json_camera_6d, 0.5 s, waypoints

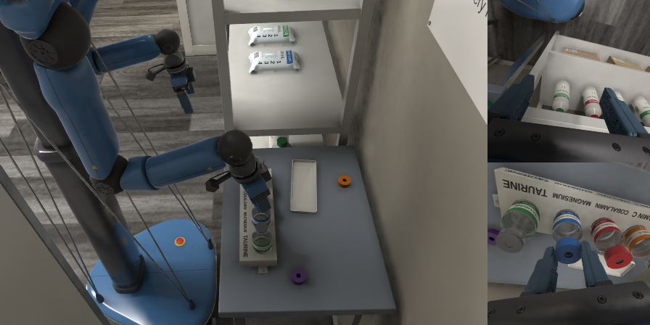R 43 97 1059, 28 58 77, -41 -65 64, 35. L -183 -209 1399, 19 66 72, -4 -73 68, 94. Base. Camera 962, -4 -68 -73
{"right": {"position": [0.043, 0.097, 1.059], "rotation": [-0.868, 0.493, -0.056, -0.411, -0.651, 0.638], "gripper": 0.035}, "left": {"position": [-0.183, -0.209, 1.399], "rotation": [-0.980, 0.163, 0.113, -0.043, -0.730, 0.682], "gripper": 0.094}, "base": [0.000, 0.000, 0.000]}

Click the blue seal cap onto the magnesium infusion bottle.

{"right": {"position": [0.045, 0.106, 1.069], "rotation": [-0.874, 0.481, -0.070, -0.411, -0.653, 0.636], "gripper": 0.026}, "left": {"position": [-0.182, -0.209, 1.398], "rotation": [-0.980, 0.162, 0.112, -0.043, -0.731, 0.682], "gripper": 0.094}, "base": [-0.001, 0.000, 0.000]}
